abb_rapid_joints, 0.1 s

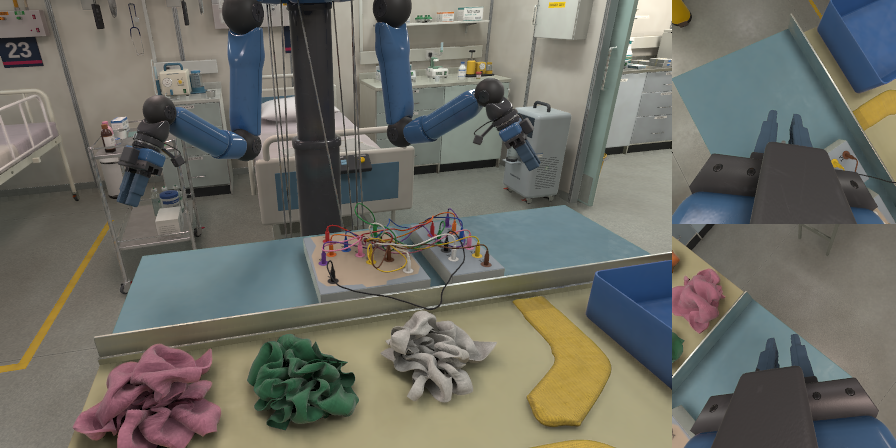R joints 42 3 122 0 -88 0, 432 -530 254, 45 -40 -80, -66 -75 0, 21. L joints 33 2 122 -10 -89 15, 444 500 246, 38 46 -80, 78 -63 1, 21. Torso joints 837. Base. Camera 1483 -238 630, -89 17 -42, 20 98 -3
T_ROB_R: MoveAbsJ [41.8,3.2,121.9,0.0,-88.2,-0.2], vmax, fine, tool0;
T_ROB_R: g_MoveTo 20.9;
T_ROB_L: MoveAbsJ [33.1,1.9,122.0,-10.2,-88.6,15.3], vmax, fine, tool0;
T_ROB_L: g_MoveTo 20.9;
Set_torso [836.5];
Set_base [0.0,0.0,0.0];

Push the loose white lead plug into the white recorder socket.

T_ROB_R: MoveAbsJ [41.8,3.3,121.8,0.0,-88.2,-0.2], vmax, fine, tool0;
T_ROB_L: MoveAbsJ [40.1,2.4,122.1,-2.4,-87.4,3.5], vmax, fine, tool0;
Set_base [0.1,0.0,0.0];
